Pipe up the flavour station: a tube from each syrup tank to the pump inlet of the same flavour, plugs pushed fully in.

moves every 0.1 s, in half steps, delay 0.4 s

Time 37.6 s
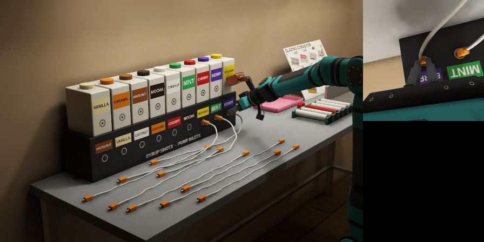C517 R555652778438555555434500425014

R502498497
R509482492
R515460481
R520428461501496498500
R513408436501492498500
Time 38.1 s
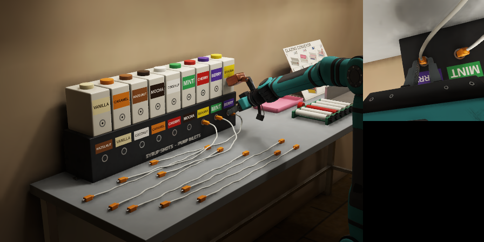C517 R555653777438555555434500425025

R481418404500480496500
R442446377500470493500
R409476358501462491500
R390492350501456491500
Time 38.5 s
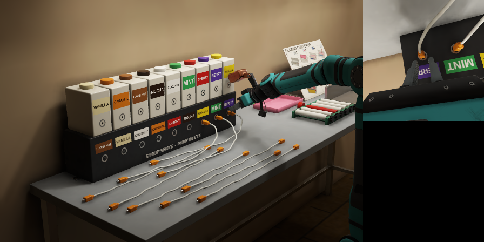C517 R557646774437556555434500425025

R385498347500454493500
R384500344498452492500
R384502344498452492500
R384502344499450490500
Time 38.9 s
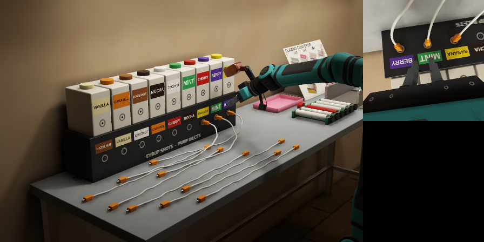C517 R547638753431558543448503414025

R385502342499450490500
R385502342499448490500
R385502342498448492500
R387502343498448492500
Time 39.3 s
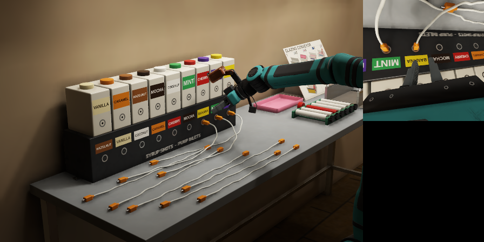C517 R531639733426562528468505405025

R387502343498450492500
R388502341498450492500
R389502344498450492500
R389502344498450492500
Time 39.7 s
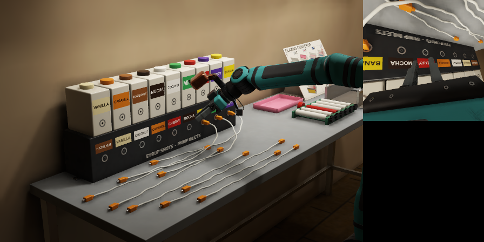C517 R514639709425566508494506400025

R391502345498450492500
R392502343498450492500
R392502343498450492500
R391502345498452492500
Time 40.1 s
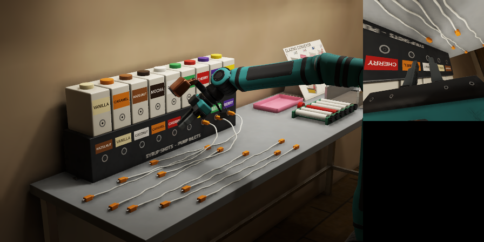C517 R497640685429570489520505402025

R389508349498452492500
R389516360498456492500
R393542404499466495500
R403568451499476497500
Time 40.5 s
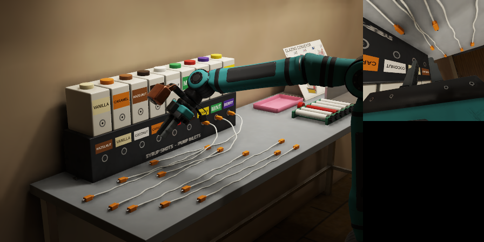C517 R480640661438573472545503411025

R424576491
R447566509
R471540511
hold
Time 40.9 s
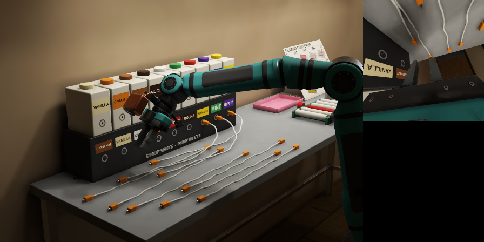C517 R464644642449576460563501422025

hold
hold
hold
R502498501
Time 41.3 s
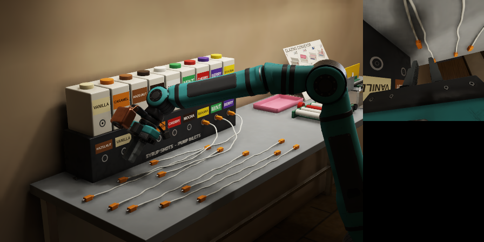C517 R455654642451576457566500425025

hold
R504498505
hold
hold
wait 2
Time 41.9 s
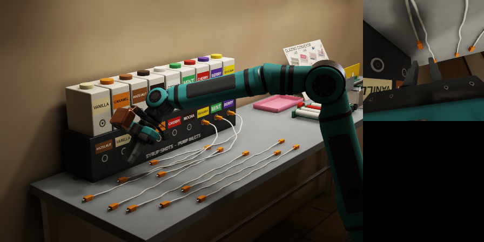C517 R455654642451576457566501425025

R497512498
R491530495
R484554491500502500500
R480568486
R482566487
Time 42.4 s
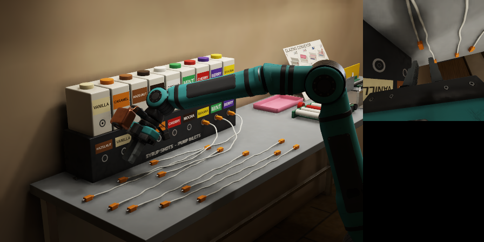C517 R455655643451576457566501425025

R486554488
R492534493
hold
hold
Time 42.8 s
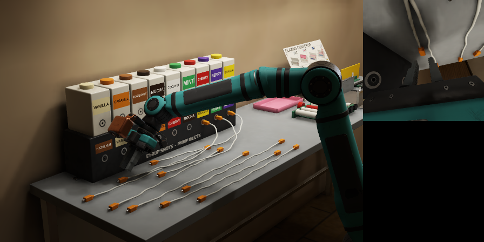C517 R452663641450576457566500425025

hold
R503498499
hold
hold
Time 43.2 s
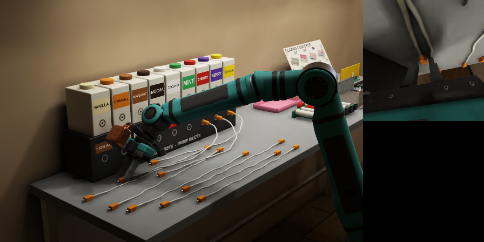C517 R451669640450576457565501424025

hold
R502496501500500500494
R502498501
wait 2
R503496499500500500495
hold
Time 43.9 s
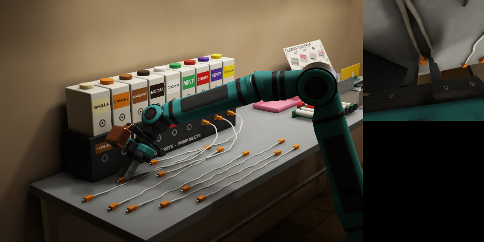C517 R451669640450576457565500424019

R503496499500500500497
hold
R502496501499500502493
R502496501499500502493
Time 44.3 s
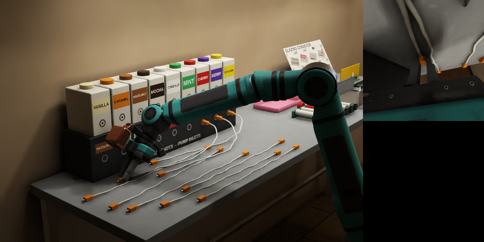C517 R451669640451576458565500424015

R502496501500500500493
R503496499500500500500
hold
hold
hold
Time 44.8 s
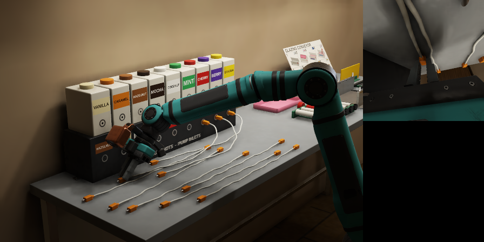C517 R451669640450576457565500424014

R502498501
hold
R503496499
R503496499
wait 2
R514480496
R526462494
R552432498500504500500
R575414511500508500500
R593414547500518500500
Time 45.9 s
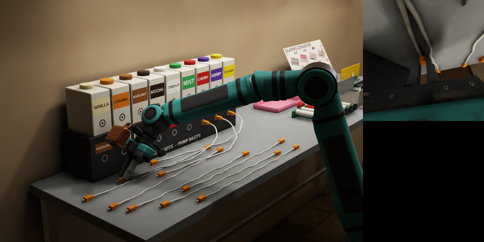C517 R451669640450576457565500424014

R605426586500528500500
R612440617500536500500
R615450633500540500500
R615452637500544500500
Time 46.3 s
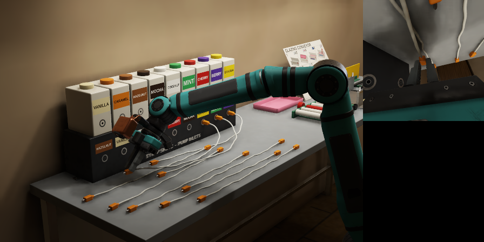C517 R458659640449576458564500423014

R616454640501546498500
R617454641501546498500
R617454641503546499500
R616454643503546499500
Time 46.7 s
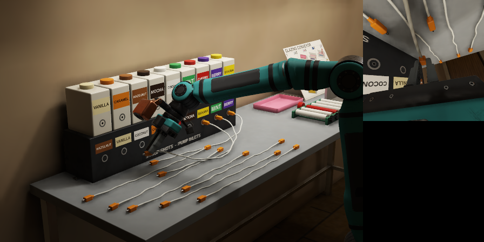C517 R475650658442575468549500413014

R616454643503548499500
R618456644501548498500
R619456642501548498500
R619456642501548498500
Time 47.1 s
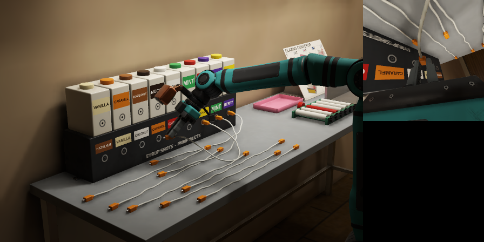C517 R492643680436575482526499403014

R619454642503548499500
R619454642503548499500
R621454643503548499500
R622454641503548499500
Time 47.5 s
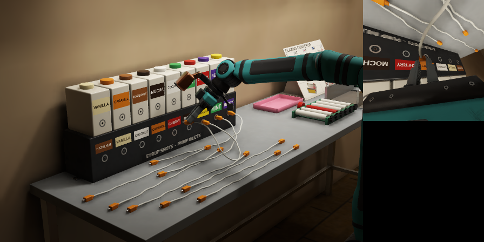C517 R510637702434575498501499400014

R621454643501548498500
R622454641501546498500
R622454641501546498500
R622454641503546499500
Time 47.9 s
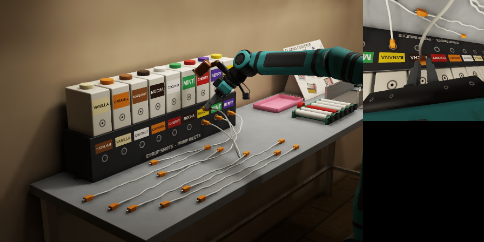C517 R528630724436575515477499403014

R620456640503544499500
R600468636503540499500
R573484627501534498500
R533504600501524498500
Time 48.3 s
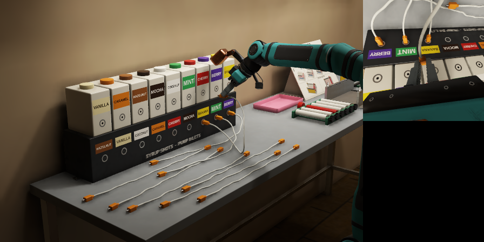C517 R546623746442576530454499411014

R501514570
R490514538
R488508516
R495502504
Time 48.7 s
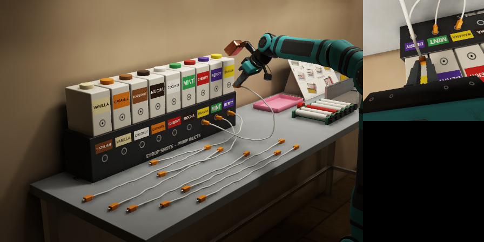C517 R561619769450576542436499424014

hold
hold
hold
hold
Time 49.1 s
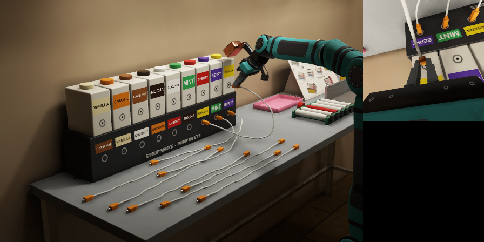C517 R559621774451576543434500425014

R500498496
R499498495
hold
hold
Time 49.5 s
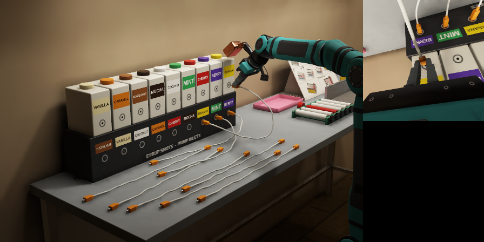C517 R559621774451576544434500425014

hold
hold
R495496504
R488496509
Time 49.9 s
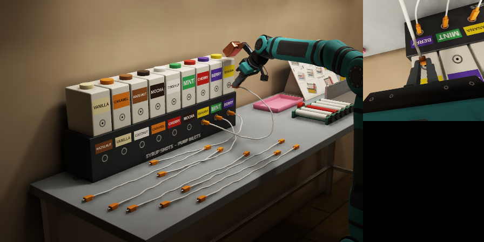C517 R559621774451576544434500425014

R482496515
R478496518
R478496518
R477496519
R478498518
R481498517
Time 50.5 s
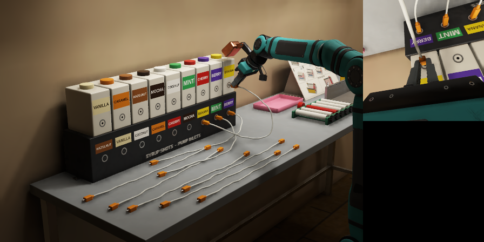C517 R558621775451576543434500425014

R483498513
hold
hold
hold
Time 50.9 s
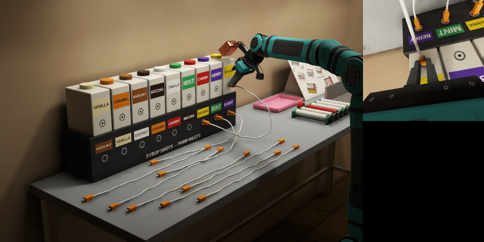C517 R555621777452577542434500425014

hold
R497500501
R505500496
R506500494
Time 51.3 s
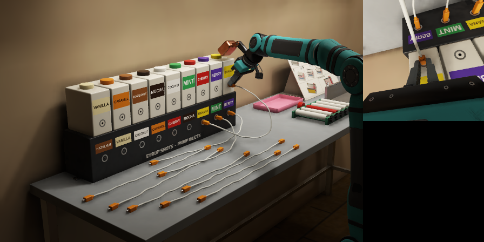C517 R555621778452577542434500425014

hold
hold
hold
R503498495500500500511
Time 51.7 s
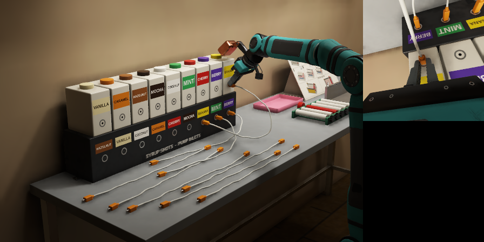C517 R555621778451576543434500425014

R502496497
R508480491
R515460481
R520432456500496500500
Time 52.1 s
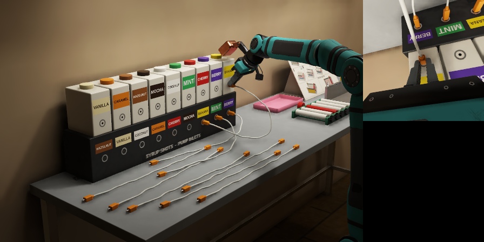C517 R555621778451575544434500425014

R516416431501490498500
R487440398503478499500
R455480370503468499500
R426518352503460499500
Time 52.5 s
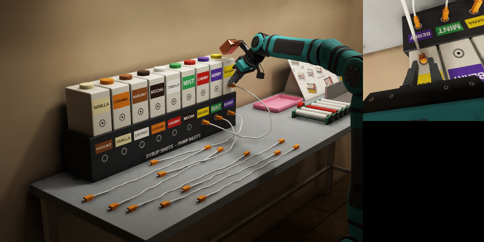C517 R556618776451575544433500425025

R412536344503456499503
R407544341503452499500
R408546339503450499500
R408548339503450499500
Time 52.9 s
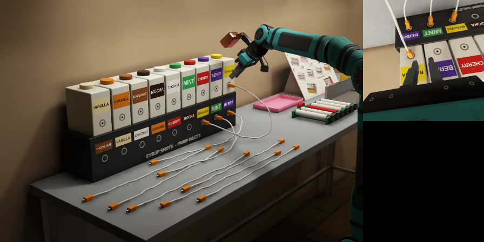C517 R554610761446575539442501418025

R408548339502450501500
R408550339502450501500
R408548339502450501500
R408548339503450499500
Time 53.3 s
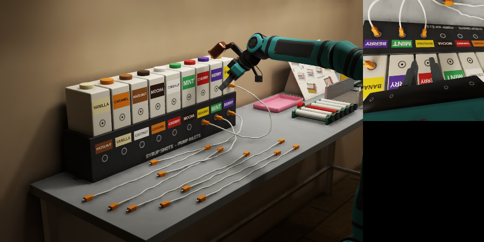C517 R540617737439575526464504407028

R408548339503450499500
R409548337503452499500
R411550338502452501500
R410550340502452501500
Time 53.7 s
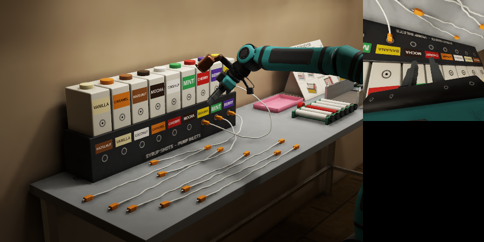C517 R524626710434575509493506400028

R406554350502452501500
R394564384502458501500
R382576428500464500500
R380582484500476500500
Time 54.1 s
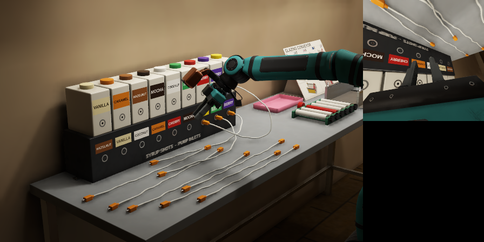C517 R512633688434575496515508401028

R389580529
R411564546
R437548545
R463526529
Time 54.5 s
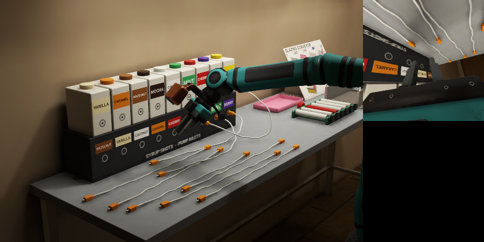C517 R496643671436575483536509407028

hold
hold
hold
hold
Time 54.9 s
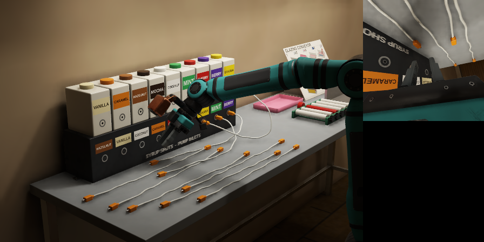C517 R482653677437575480539509409028

hold
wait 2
R502498501
hold
hold
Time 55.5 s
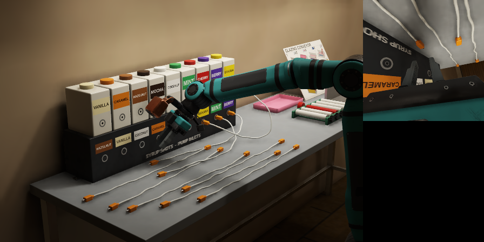C517 R480654678437575480539509408028

R497514501503494502500
R491532499507488504500
R481556501513482505500
R477572500515478506500
R476570498
R480560498
R488536498
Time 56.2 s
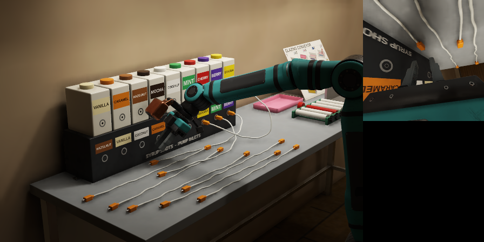C517 R479658678437575480543512411028

hold
hold
R500500500500500500491
hold
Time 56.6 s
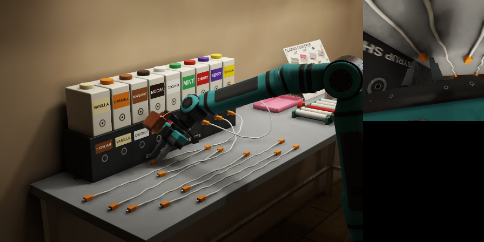C517 R476668678437574478549517415028

R503500499
R503498499
R503498499500500500495
hold
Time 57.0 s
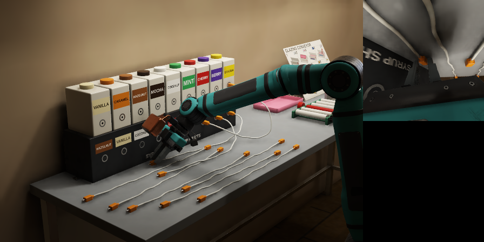C517 R475669678437574479549517415019

R500498500500500500497
R501498498500500500493
R501498498500500500493
R501498498500500500493
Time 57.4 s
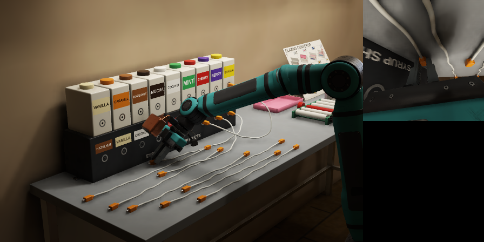C517 R475669678437575478549517415015

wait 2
R512482495
R526466492
R548436488499502502500
R569416496499508502500
R589406526497520501500
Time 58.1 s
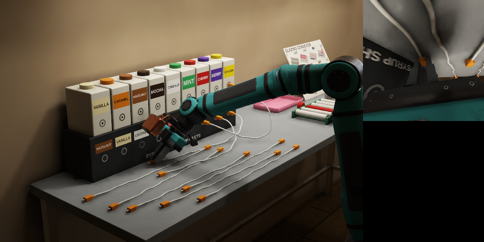C517 R475669678437575478549517415014

R601410565496534500500
R607418598493548500500
R608426617493556500500
R610428625493560500500
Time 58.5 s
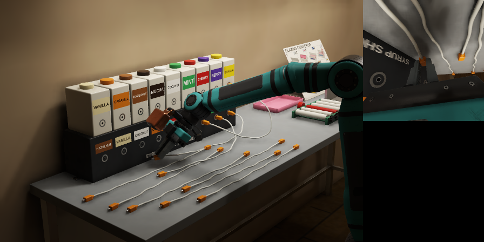C517 R481662677436574479548517414014

R611430628493562500500
R613430629493562500500
R614430630493562500500
R614430630493564500500
